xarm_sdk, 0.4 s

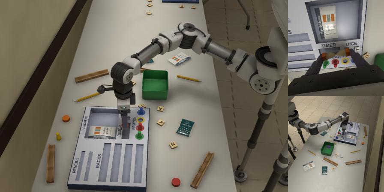R 798 119 91, 0 0 -100, 11 -99 0, 83. Base. Camera 692 1018 1056, 2 -73 -69, -100 -4 1
arm.set_servo_cartesian([797.9, 118.5, 90.9, 179.9, 0.1, 6.4])
arm.set_gripper_position(643)
base.move(0.0, 0.0, 0.0)

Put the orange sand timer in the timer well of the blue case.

arm.set_servo_cartesian([791.4, 145.5, 66.1, 180.1, 0.1, 0.0])
arm.set_gripper_position(621)
base.move(-0.2, -0.2, 0.0)
